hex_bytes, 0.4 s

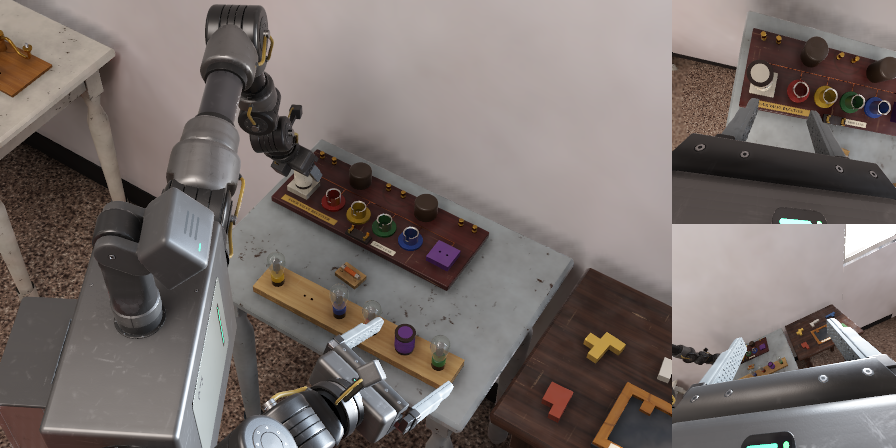R 73 1078 695, 66 32 68, 69 12 -72, 110. L -97 1633 1550, 26 89 38, 82 0 -57, 66. Base. Camera 1798, -1 76 65, 100 1 0

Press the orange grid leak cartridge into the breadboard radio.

80080080080080080000053FC3E7D87B676D8A8655800800800
